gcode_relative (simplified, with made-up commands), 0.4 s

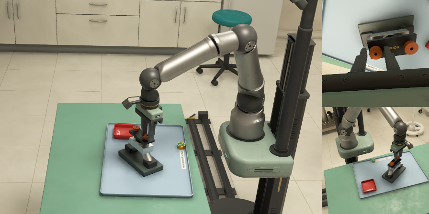R 487 265 143, 0 0 -100, 45 -89 0, 35. Camera 662 1833 1106, -12 -87 -47, -99 10 6

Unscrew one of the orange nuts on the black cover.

G91 G1 X-0.3 Y0.2 Z0.3 A-0.1 B-0.1 C-1.5 S0.0
